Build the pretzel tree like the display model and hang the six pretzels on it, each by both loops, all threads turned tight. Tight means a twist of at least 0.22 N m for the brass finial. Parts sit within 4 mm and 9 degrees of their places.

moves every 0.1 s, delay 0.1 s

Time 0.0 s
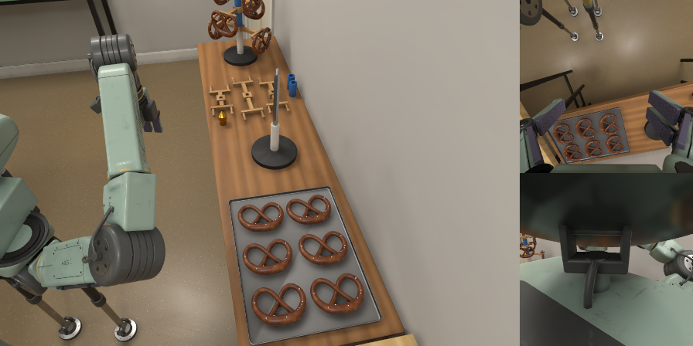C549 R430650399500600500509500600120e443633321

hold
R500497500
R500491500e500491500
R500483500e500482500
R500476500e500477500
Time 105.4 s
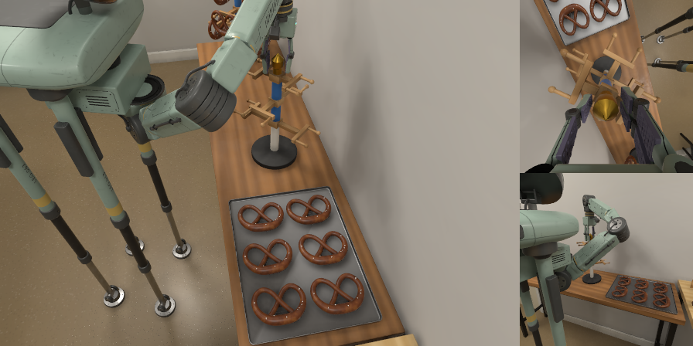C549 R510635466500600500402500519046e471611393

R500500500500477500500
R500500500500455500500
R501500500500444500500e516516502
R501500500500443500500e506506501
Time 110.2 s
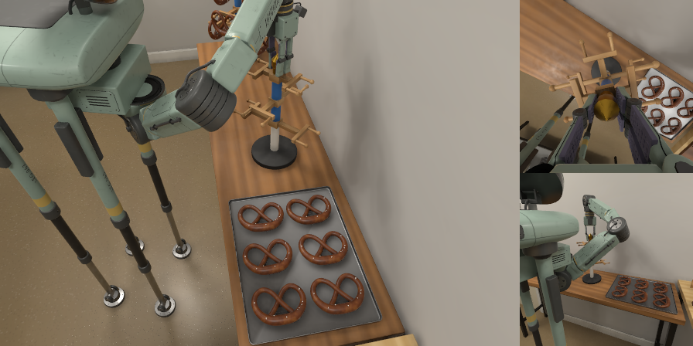C549 R510635466500600500553500416031e471611393

R499500500500557500500e500500500
R499500500500559500500e500500500
R499500500500559500500e500500500
R499500501500559500500e500500500
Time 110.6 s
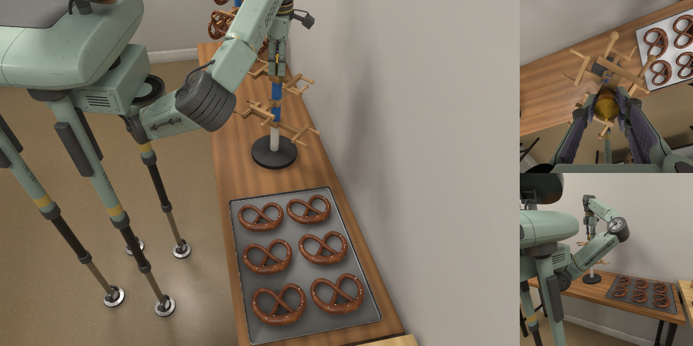C549 R510635465500600500472500404031e471611393

R499500501500557500500e500500500
R499500501500558500500e500500500
R499500501500559500500e500500500
R499500501500558500500e500500500
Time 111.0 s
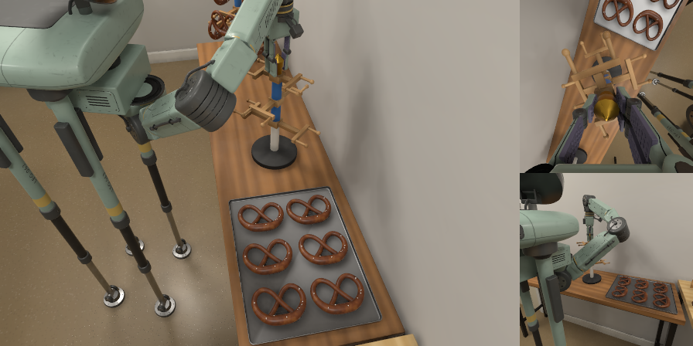C549 R510635465500600500406500467031e471611393

R499500501500554500500e500500500
R499500501500534500500e500500500
hold
R499500501500502500500
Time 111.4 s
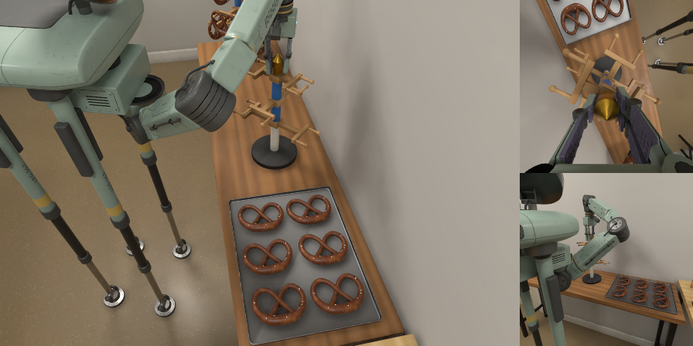C549 R510635465500600500402500519031e471611393

hold
R499500501500500500515
hold
hold
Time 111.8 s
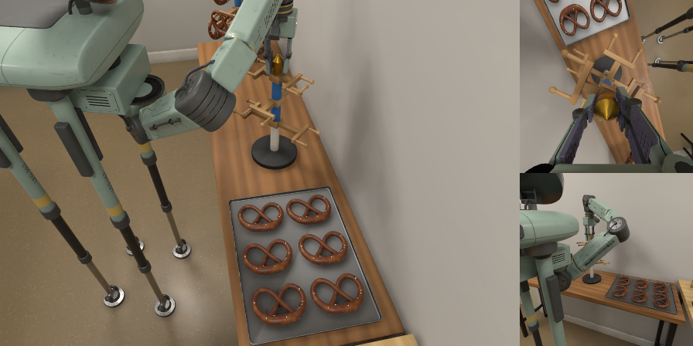C549 R510635465500600500402500519033e470611393

hold
hold
hold
R500500500500496500500
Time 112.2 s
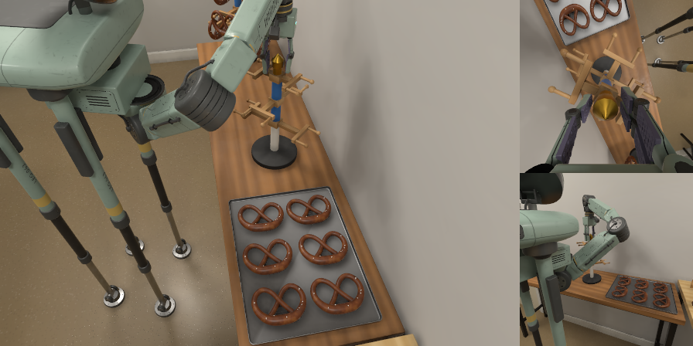C549 R510635466500600500402500519046e470611393

R500500500500476500500
R500500500500454500500
R501500500500444500500e516516502
R501500500500442500500e507506501
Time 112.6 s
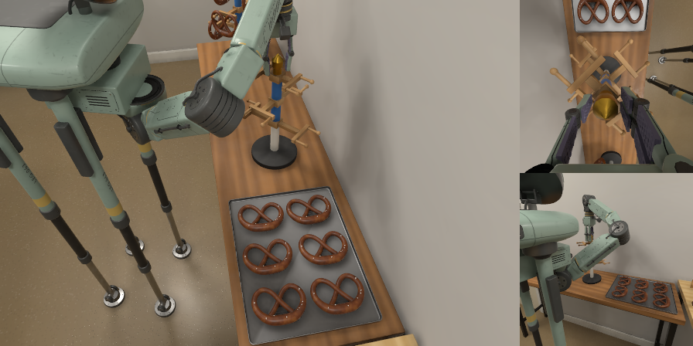C549 R510635466500600500406500465046e476617393

R500499500500441500500e501500500
R499500500500441500500e500500500
R500500500500441500500e499500500
R500500500500441500500e499500500
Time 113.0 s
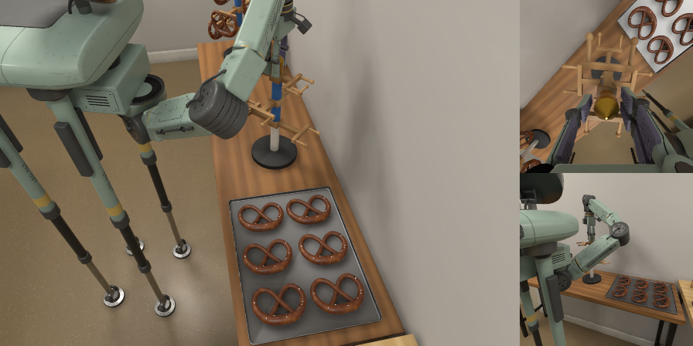C549 R510635466500600500457500410046e477617393

R500500500500442500500e500499500
R500500500500442499500e500500500
R500500500500441499500e500500500
R500500500500440500500e499500500
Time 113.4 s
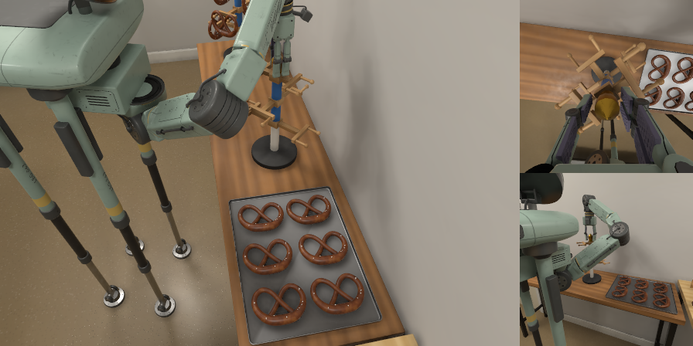C549 R510635466500600500539500408046e477617393

R500499500500441500500e500499500
R500500500500442500500e500499500
R500500500500442500500e500499500
R500500500500441500500e499500500
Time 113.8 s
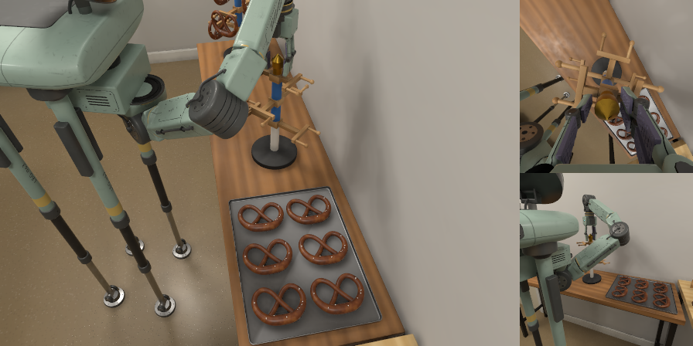C549 R510635466500600500595500469046e477617393

R500500500500441500500e500500500
R500500500500441500500e500500500
R500500500500442500500e500500500
R500500500500442500500e499500500
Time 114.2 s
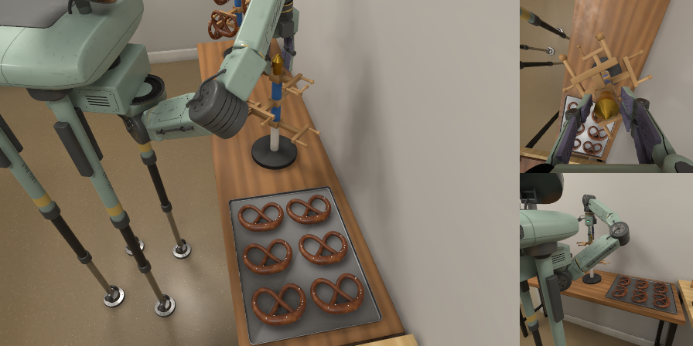C549 R510635466500600500585500552046e477617393

R500500500500441499500e499500500
R500500500500441499500e500500500
R500500500500442500500e500500500
R500500500500445500475e500499500
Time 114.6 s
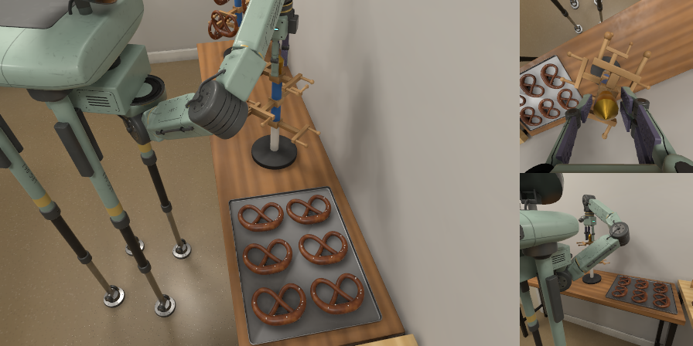C549 R510635466500600500504500600046e476617393

R500500500500466500500
R500500500500487500500
hold
R500500501500500500500
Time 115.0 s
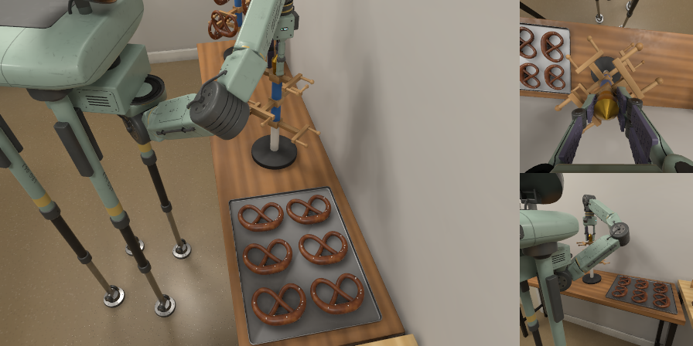C549 R510635465500600500474500597032e477618393

hold
hold
hold
hold
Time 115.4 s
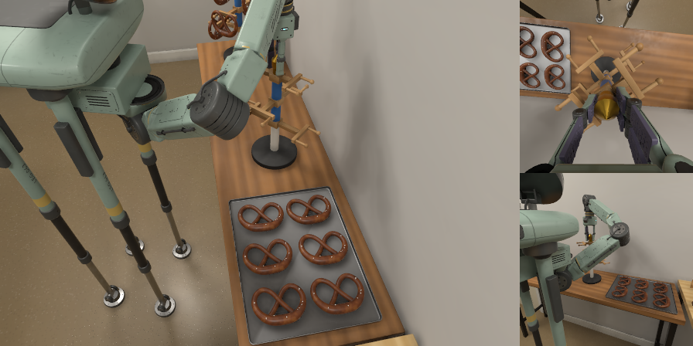C549 R510635465500600500474500596031e477618393

R500500501
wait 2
R500500501500524500500e485485499
R500500501500548500500
R500500501500559500500e484483500
R500500501500559500500e496496500
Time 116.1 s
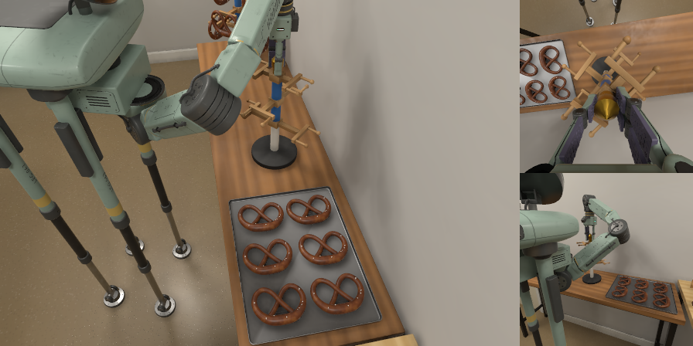C549 R510635465500600500518500598031e471611393

R500500501500559500500e500500500
R500500501500559500500e500500500
R500500500500558500500e501500500
R500500500500560500500e501500500
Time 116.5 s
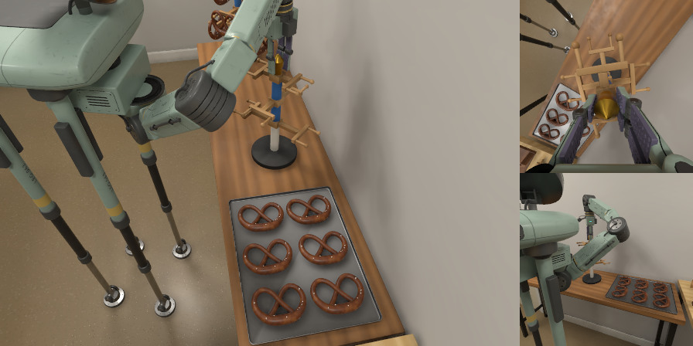C549 R510635466500600500586500551031e471611393

R500500500500560500500e500500500
R500500500500558500500e500500500
R500500500500559500500e500500500
R500500500500559500500e500500500
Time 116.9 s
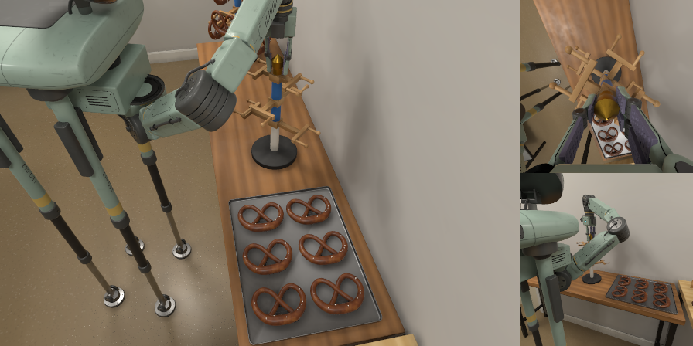C549 R510635466500600500598500478031e471611393

R499500500500559500500e500500500
R499500500500558500500e500501500
R499500500501558500500e500501499
R499500500501560500500e500500499
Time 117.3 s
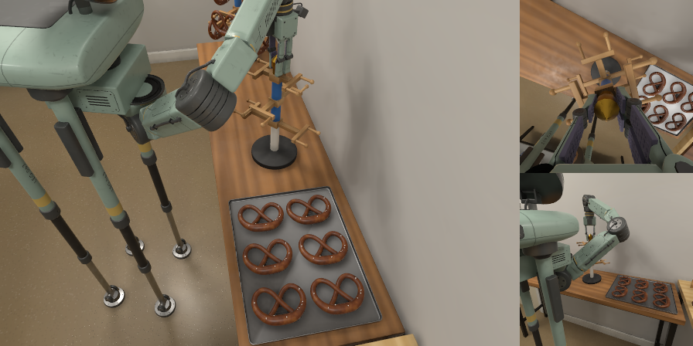C549 R510635466500600500538500407031e471611393

R499500500501559500500e500500499
R499500500501558500500e500501499
R499500500501559500500e500501499
R499500501501558500500e500501499
